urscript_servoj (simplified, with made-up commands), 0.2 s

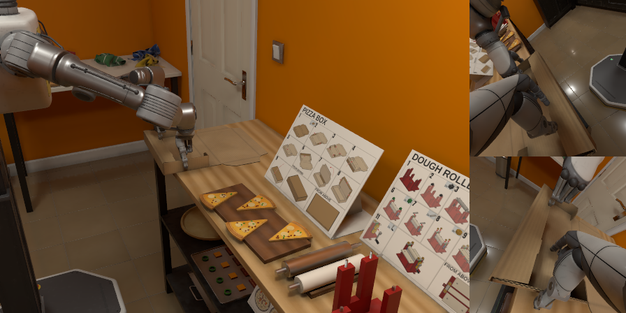R joints 58 47 -89 105 61 -40 3, 555 -102 23, -3 -17 -99, 26 95 -17, 71, tips 9 -6 133, 16 115 133, 6 47 80, -11 43 71. L joints 29 28 -40 112 54 -91 -30, 516 103 71, 1 26 -97, 0 97 26, 23, tips 14 -24 134, 16 -79 136, 7 -47 80, -11 -44 71. Torso joints 892. Base. Camera 82 -1601 810, 38 81 -44, 91 -42 0
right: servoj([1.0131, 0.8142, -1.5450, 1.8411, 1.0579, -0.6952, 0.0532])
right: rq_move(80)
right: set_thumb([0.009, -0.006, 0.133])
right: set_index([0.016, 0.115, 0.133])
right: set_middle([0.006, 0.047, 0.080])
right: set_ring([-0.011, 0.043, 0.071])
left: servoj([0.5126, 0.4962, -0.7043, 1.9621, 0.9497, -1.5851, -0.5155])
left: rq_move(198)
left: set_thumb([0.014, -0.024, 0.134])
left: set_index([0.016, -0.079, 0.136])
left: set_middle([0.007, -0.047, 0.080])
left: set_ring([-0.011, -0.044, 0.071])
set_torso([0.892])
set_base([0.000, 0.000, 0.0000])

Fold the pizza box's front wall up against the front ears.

right: servoj([1.0279, 0.7793, -1.5754, 1.8063, 1.0707, -0.7549, 0.0606])
right: rq_move(116)
right: set_index([0.019, 0.107, 0.135])
right: set_middle([0.007, 0.047, 0.080])
left: servoj([0.4679, 0.5098, -0.6478, 1.9503, 1.0181, -1.5095, -0.5840])
left: rq_move(183)
left: set_index([0.015, -0.091, 0.136])
set_torso([0.890])
set_base([0.000, 0.000, -0.0003])
